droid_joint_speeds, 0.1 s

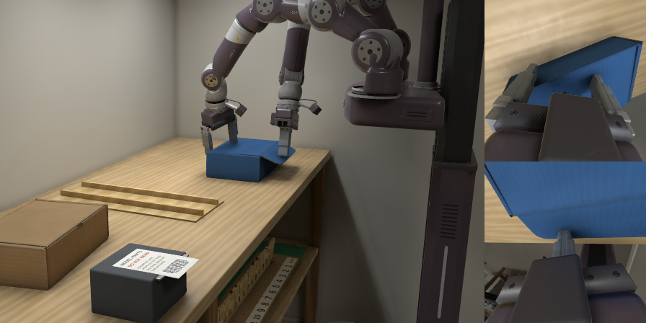R joints -32 32 33 108 99 14 -64, 323 40 77, 0 29 -96, -2 -96 -29, 0. L joints -13 55 17 72 27 37 -36, 524 23 78, -2 -27 -96, -45 -86 25, 94. Torso joints 762. Base. Camera -66 1654 447, 30 -93 -23, -95 -31 2

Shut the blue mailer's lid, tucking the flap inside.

[0.01, 0.16, 0.52, -0.58, 0.35, 0.03, -0.37, 1.00, 0.00, 0.01, -0.01, -0.01, -0.01, 0.01, 0.01, 0.00, -0.001, 0.000, 0.000, 0.00]
